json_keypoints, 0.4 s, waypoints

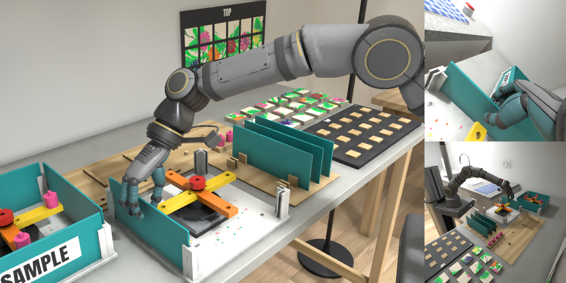R 587 179 75, 1 4 -100, 37 93 4, 16, tips 13 24 104, 20 54 105, 5 52 105. Base. Camera 236 645 478, 39 -81 -43, -90 -43 0
{"arm": {"points": [586.3, 173.8, 195.2, 580.3, 162.3, 74.5, 594.0, 196.0, 76.1], "thumb": [12.7, 24.2, 104.2], "index": [19.6, 54.1, 105.4], "middle": [5.0, 52.3, 105.1]}, "base": [0.0, 0.0, 0.000]}

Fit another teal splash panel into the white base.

{"arm": {"points": [582.5, 163.1, 249.1, 576.1, 150.4, 128.4, 590.6, 186.4, 130.0], "thumb": [12.6, 23.2, 104.3], "index": [19.9, 55.1, 105.4], "middle": [5.0, 55.4, 105.1]}, "base": [0.2, -0.1, 0.000]}
